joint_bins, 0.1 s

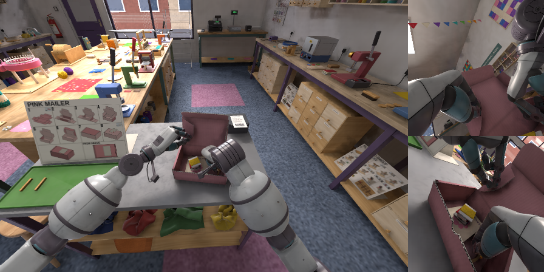R joints 40 15 -30 122 7 -93 9, 620 -41 23, 8 -15 -99, 92 40 2, 0, tips 18 50 153, 25 63 155, 9 55 92. L joints 37 41 -29 113 97 -9 -51, 701 75 138, 61 -61 -51, -37 35 -86, 0, tips 21 -49 153, 25 -64 155, 9 -55 79. Torso joints 483. Base. Head 0 42. Camera 193 0 604, 75 0 -67, 0 -100 0

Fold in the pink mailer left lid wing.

128 128 128 128 128 129 128 1 128 128 128 128 128 128 128 128 128 129 126 124 126 124 136 130 0 128 128 128 128 128 128 128 128 128 129 128 128 128 128 128
